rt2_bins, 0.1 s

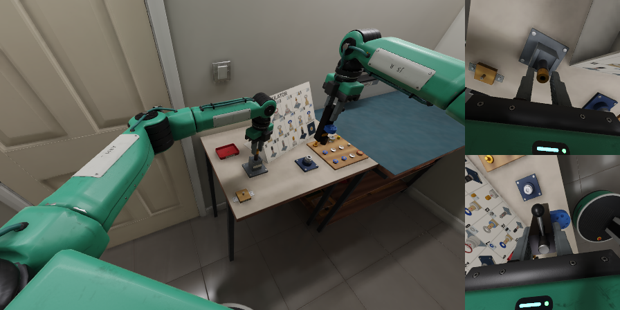R 754 -155 308, 0 0 -100, -87 -49 0, 32. L 716 77 120, -1 1 -100, 82 -58 -1, 26. Base. Camera 138 22 625, 70 20 -68, 27 -96 0

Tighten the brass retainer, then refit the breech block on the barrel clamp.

0 128 128 128 128 128 128 205 128 128 128 128 127 172 194 128 128 128
